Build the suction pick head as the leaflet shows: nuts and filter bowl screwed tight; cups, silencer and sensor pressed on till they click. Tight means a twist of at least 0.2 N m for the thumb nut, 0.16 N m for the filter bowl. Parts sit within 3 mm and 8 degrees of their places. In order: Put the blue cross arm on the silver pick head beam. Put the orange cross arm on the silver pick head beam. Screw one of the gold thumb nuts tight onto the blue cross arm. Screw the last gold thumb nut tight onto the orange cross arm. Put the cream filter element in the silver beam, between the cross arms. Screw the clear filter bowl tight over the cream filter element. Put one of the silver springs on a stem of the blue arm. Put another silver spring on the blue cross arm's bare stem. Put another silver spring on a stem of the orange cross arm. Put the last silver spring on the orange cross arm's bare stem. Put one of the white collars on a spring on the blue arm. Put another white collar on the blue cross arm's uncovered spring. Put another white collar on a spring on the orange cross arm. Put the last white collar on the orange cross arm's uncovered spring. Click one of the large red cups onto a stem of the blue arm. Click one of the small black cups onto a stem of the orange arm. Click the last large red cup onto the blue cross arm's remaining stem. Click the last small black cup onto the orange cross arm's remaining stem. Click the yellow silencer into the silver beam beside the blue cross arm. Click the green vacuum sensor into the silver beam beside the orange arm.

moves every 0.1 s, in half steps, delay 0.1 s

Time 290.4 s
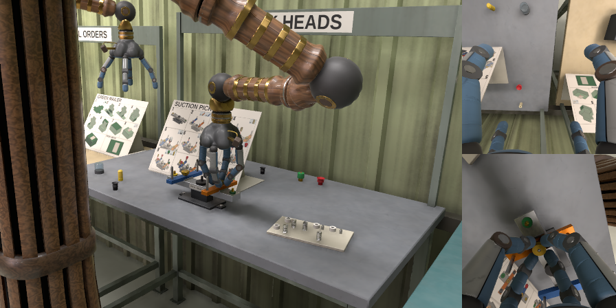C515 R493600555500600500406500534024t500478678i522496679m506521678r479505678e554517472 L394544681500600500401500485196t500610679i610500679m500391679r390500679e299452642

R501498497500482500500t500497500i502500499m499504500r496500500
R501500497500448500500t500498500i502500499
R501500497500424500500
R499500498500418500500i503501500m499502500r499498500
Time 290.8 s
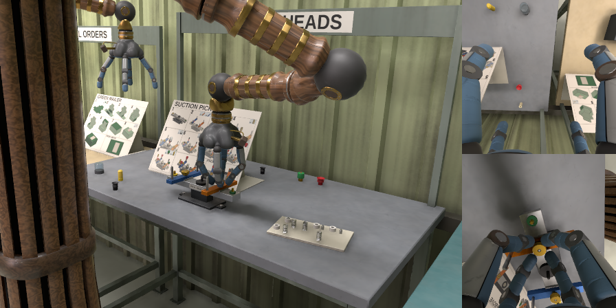C515 R493600555500600500400500508030t500475678i523495678m505525678r476505678e557513474 L394543681500600500401500485196t500610679i610500679m500391679r390500679e299452642

R498500496500418500500t500499501i502503501m497501501r499497501
R500498496501418502500i502504501m497501501r499496501e520440539
R500498496501438502500m497501501
R501498497500472500500m498500500r499498500
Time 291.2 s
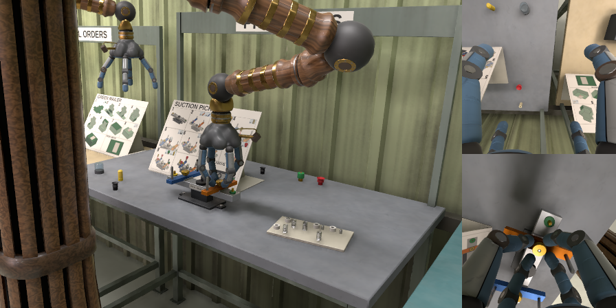C515 R493600555500600500417500445033t500474679i526499679m502526679r474501679e563496485 L394544681500600500401500485196t500610679i610500679m500391679r390500679e299452642

hold
hold
Ri501501500r500499500
Rt500505500i496501500m500495500r505499500
hold
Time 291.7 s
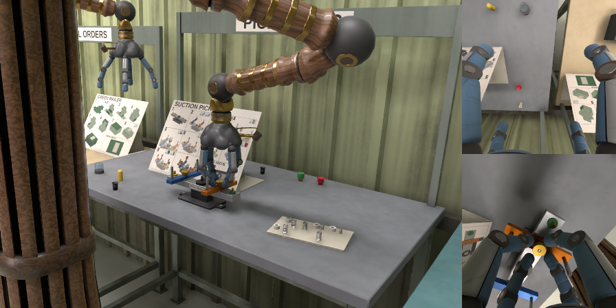C515 R493600555500600500418500443031t500475679i526500679m500525679r474500679e563496486 L394543681500600500401500485196t500610679i610500679m500391679r390500679e299452642

Rt500505500m500495500r505500500
Rt500505500i495500500m500494500r505500500
Rt500501500i495500500m500499499r505500500
Ri500500499r506500500
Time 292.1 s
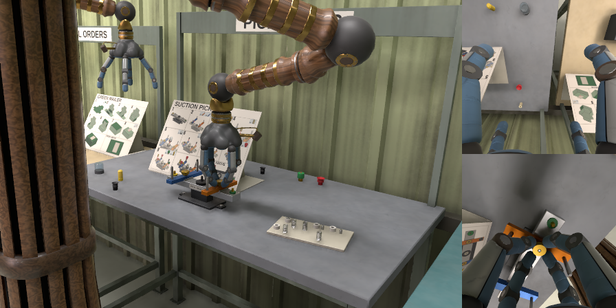C515 R493600555500600500418500443023t500479680i522500680m500522680r479500680e563496486 L394544681500600500401500485196t500610679i610500679m500391679r390500679e299452642

Rt500506497i492500496m500490495r508500496
Rt500513494i484500491m500481491r516500491
Rt500512493i483500491r515500490
Rt500511494
R500500496501514502500t500512493i483500491m500482490r516501490
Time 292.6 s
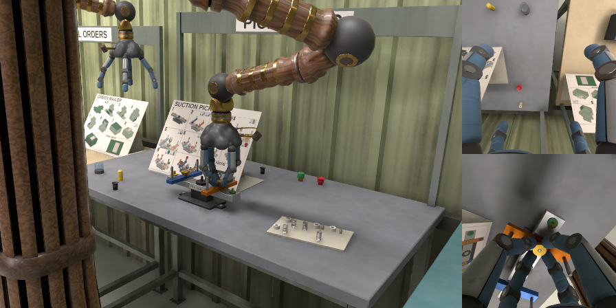C515 R493600555500600500418500443020t500481679i521500679m500520679r481499679e563496486 L394544681500600500401500485196t500610679i610500679m500391679r390500679e299452642

R500500496501540502500t500513493i482500490m501480489r518501490
R501498497500556500500t500512494i484500491m500483491r516500491
R501498497500560500500t500513493i482502490m498481489r518499489
R500500496500556500500t500514493i481504490m496480489r519496489
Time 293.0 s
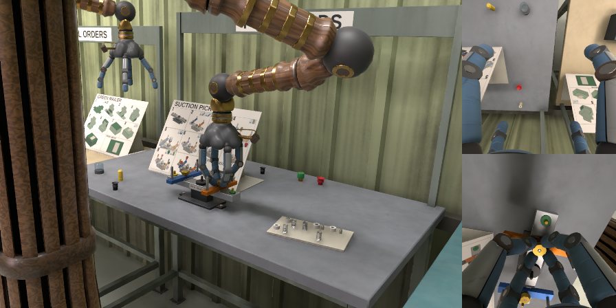C515 R493601555499600500403499477019t500481679i520496678m504520679r482504678e561504480 L394544681500600500401500485196t500610679i610500679m500391679r390500679e299452642

R500498496499550498500t500515492i480506489m494479488r519494489
R498498496499544498500i480508488m492478487r520491488
R499498498502536499500t500515491i481510489m490478487r521489487
R499498498502530499500i482512489m488479487r521487487
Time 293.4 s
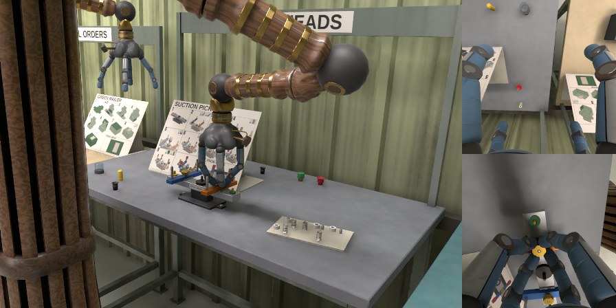C515 R493601555500600500401500510018t500481679i518494677m507519678r481507678e557511475 L394543681500600500401500485196t500610679i610500679m500391679r390500679e299452642

R499498498500526500500i483514489m487479488r521485487
R499498498500522500500i483515490m486479488r521484487
R500498500500518500500i483516490r521482487
R500498500500516500500i483517490m485479488
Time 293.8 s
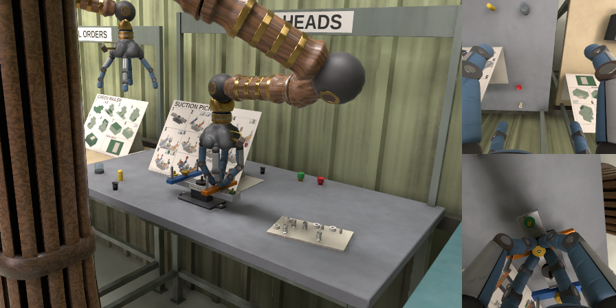C515 R493601555500600500403500526018t500481678i518494677m507519678r481506678e555515472 L394543681500600500401500485196t500610679i610500679m500391679r390500679e299452642

R499498498500516500500
R499498498500512500500t501515491m483479487
hold
R498498501502504499500t501513493i484516490m483478487r520501488
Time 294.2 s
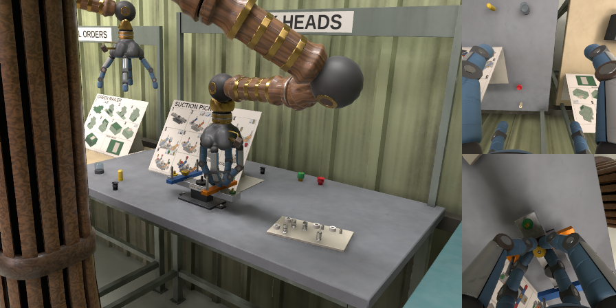C515 R493601554500600499406500533018t500483678i517500677m505520679r484487676e554516471 L394543681500600500401500485196t500610679i610500679m500391679r390500679e299452642

Rt501513493i485510491r518508490
Rt501513493i486502492m485477486r511514495
Rt501507496i493501496m496488494r506504497 L505502502t500494500i494500500m500505500r506500500
R498496505t500500499i500500501m500499500r501499500 L514508507t500489500i489500500m500511500r511500500
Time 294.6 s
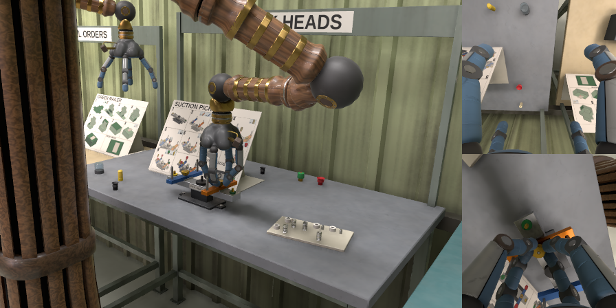C515 R493601554500600500406500534018t500483678i517505677m504520679r487486674e554517471 L394544681500600500401500485196t500609679i609500679m500392679r391500679e299452642

Rt500499500i501501500m500501500r500499499 L524520514t500489500i489500500m500511500r512500500
Rt500499499i501501499m499502500r500500499 L532532518t500491500i489500500m500511500r511500500
Rt500499499i501502499m498502500r500501499 L541540523t500494500i489500500m500511500r511500500
Rt500499499i501501499m498503500r499501499 L550548528t500495500i489500500m500511500r511500500e562532536
